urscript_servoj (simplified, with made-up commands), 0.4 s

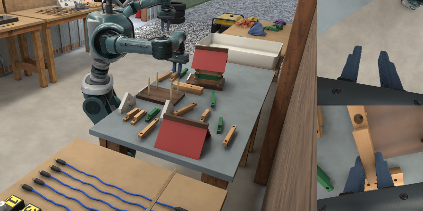R joints 99 42 -97 116 -85 87 13, 396 -142 156, 0 -1 -100, -87 49 0, 17. L joints 119 77 -96 113 -75 109 -35, 364 370 282, 0 2 -100, -95 -30 0, 28. Torso joints 432. Base. Camera 200 -1610 736, 6 88 -47, 100 -5 4
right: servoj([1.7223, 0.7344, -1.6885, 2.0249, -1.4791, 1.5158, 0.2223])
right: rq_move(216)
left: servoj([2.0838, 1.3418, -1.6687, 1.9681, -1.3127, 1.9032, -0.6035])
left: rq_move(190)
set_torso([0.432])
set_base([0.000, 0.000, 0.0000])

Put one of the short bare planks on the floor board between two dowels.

right: servoj([1.7028, 0.7349, -1.6962, 2.0226, -1.4897, 1.4996, 0.2279])
right: rq_move(255)
set_base([0.000, 0.000, -0.0002])
